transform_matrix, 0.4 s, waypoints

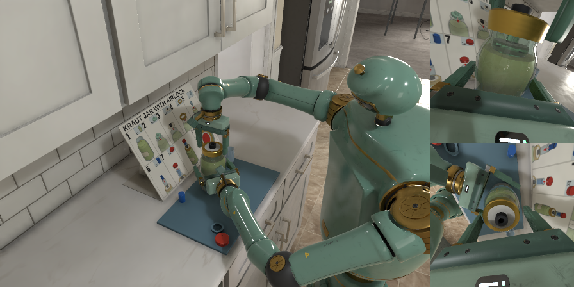R 502 -220 1095, 0 0 -100, 86 -50 0, 88. L 505 -229 1009, 34 -94 0, -94 -34 0, 110. Base. Camera 493 724 1730, 0 -84 -55, -100 1 -2
right matrix: 0.503 0.864 -0.004 0.502 0.864 -0.503 0.002 -0.220 0.000 -0.004 -1.000 1.095; gripper: 0.088
left matrix: 0.002 -0.939 0.343 0.505 -0.002 -0.343 -0.939 -0.229 1.000 0.001 -0.002 1.009; gripper: 0.110
base: 0.000 0.000 0.000

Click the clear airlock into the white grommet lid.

right matrix: 0.502 0.865 -0.002 0.482 0.865 -0.502 0.001 -0.254 0.000 -0.003 -1.000 1.133
left matrix: 0.001 -0.939 0.344 0.477 -0.003 -0.344 -0.939 -0.163 1.000 0.000 -0.003 1.010
